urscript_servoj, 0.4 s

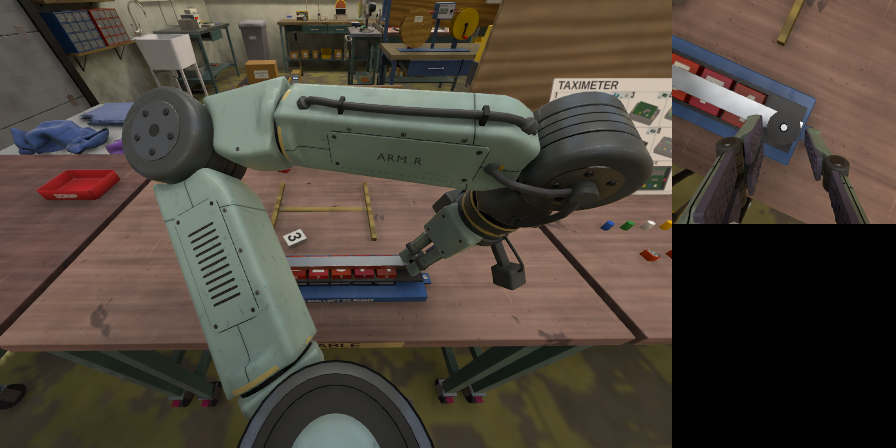R joints -37 118 55 135 -119 -105 -129, 482 -152 98, 31 14 -94, 41 -91 -1, 39. Torso joints 547. Base. Head 0 45. Camera 237 0 420, 71 0 -71, 0 -100 0
servoj([-0.6518, 2.0669, 0.9581, 2.3491, -2.0756, -1.8263, -2.2546])
rq_move(172)
set_torso([0.547])
set_base([0.000, 0.000, 0.0000])
set_head([-0.0024, 0.7833])

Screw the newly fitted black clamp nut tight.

servoj([-0.6680, 2.0596, 0.9841, 2.3051, -2.1132, -1.8093, -2.3196])
